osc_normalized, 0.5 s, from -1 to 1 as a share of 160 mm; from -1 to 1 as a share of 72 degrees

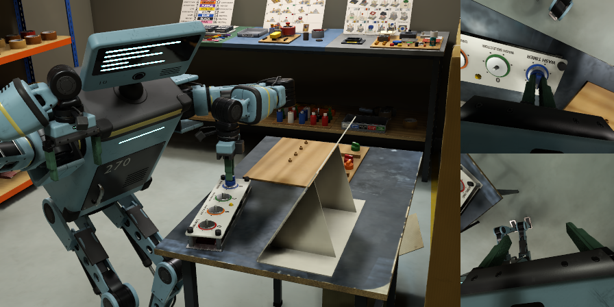R 337 -317 264, 0 -1 -100, 0 -100 1, 109. L 374 172 79, 0 0 -100, -48 88 0, 9. Base. Camera 1451 -956 776, -64 67 -37, 74 68 -4

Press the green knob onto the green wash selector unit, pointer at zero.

[0.000, 0.000, 0.000, 0.000, 0.000, 0.000, -0.99, 0.000, 0.004, 0.018, 0.000, 0.000, 0.003, 0.57, 0.000, 0.000, 0.000]
